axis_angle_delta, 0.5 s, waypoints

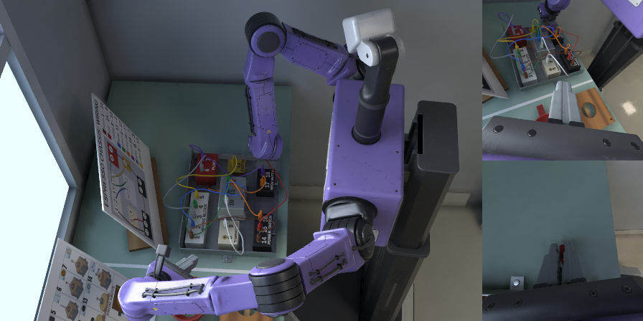R 328 -236 31, 14 -62 -77, -97 -23 0, 10. L 428 292 237, -35 -74 -57, -91 42 0, 0. Base. Camera 164 906 1624, 11 -55 -83, -99 -15 -3

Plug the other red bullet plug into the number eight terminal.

right position: 1.0 5.7 14.3; rotation: 0.98 0.20 0.02 7.8; gripper: 0.0
left position: 0.0 0.0 0.0; gripper: 0.0
base: 0.0 0.0 0.0
